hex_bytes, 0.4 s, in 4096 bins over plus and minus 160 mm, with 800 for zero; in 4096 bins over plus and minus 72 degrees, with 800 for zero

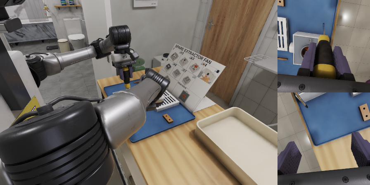R 28 394 481, -12 85 51, 97 0 23, 94. L -56 333 608, 12 97 -22, -92 3 -39, 29. Base. Camera 598, 0 57 82, 100 -1 0

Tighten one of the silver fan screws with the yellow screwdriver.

7F98057FE7FE7F380300E6F07F279185273F364FDC800800800
